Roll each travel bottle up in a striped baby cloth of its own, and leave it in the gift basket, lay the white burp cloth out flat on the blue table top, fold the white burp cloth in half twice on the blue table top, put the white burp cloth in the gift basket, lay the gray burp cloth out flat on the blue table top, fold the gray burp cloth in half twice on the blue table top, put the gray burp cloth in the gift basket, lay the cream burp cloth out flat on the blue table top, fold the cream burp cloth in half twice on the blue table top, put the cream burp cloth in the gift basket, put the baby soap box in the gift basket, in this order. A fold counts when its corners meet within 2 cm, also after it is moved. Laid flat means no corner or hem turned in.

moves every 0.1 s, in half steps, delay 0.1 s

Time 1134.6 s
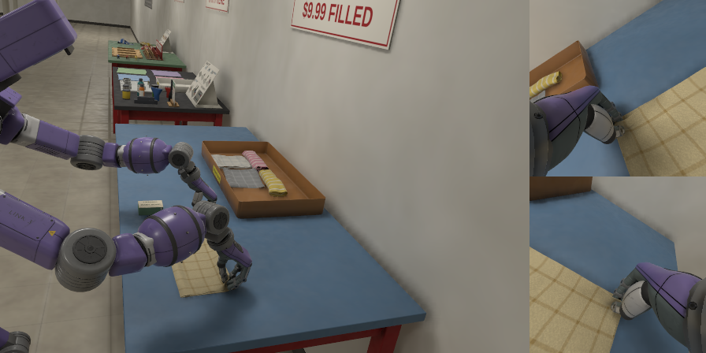C521 R501661478480598503592517536000t516543623i522555625m504552624r487549622e437611412 L470661557487598485407482467000t516458623i522446625m504448623r487451622e379615556

R504500499t499493502i499503500m500506502r500508500 Lt499506502i499496500m500493502r500492500
R504500501t500487502i500508500m500510501r501508499 L504500501t500512502i499491500m500490501r500488500
R506500502i500508501m500507501r500508500 L506502502i500492501m500493501
R509500503501500496500t500494500i500505500m500504500 L509500503501500496500
R511500504501500492500t500499500 L511500504503500492500t500502500i500499500
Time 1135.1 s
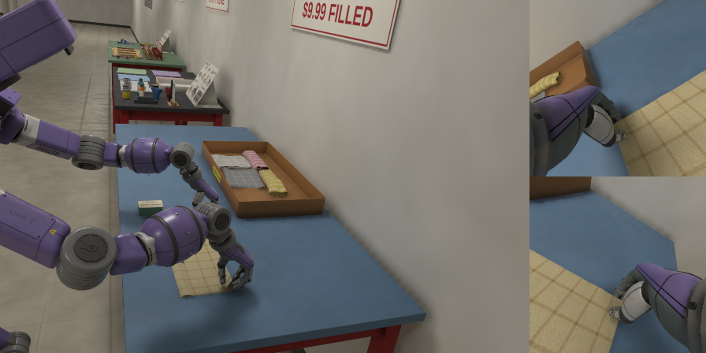C521 R502661479480598504592517536017t515531624i521563625m504563625r488562621e438610413 L471661557487598485407483467017t515469624i521437625m504437625r487437622e380615556

R511500504502500490500r500501500 L511500504503500491500
R513500505503500491500r500501500 L513500505505500491500
R513500505503500492500 L513500505505500491500
R513500505502500490500 L513500505505500491500
R513500505502500490500 L513500505503500491500
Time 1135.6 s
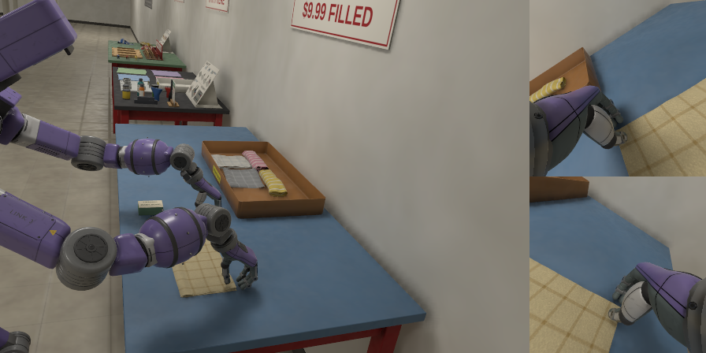C521 R506661480489599506593508536018t515530624i521563625m504563625r487564622e437611413 L475661559496599489406492467018t515470624i521437625m504437625r487436622e380616555

R513498505503500491500t500498500i500501500m500502500r500501500 L513496505503500492500t500501500i500499500m500499500r500498500
R511488504 L511488504502500494500
R509478503t500498500i500502500m500502500r500502500 L509478503t500502500i500498500m500498500r500498500
R508472503 L508472503
R507474505m500501500 L508474503
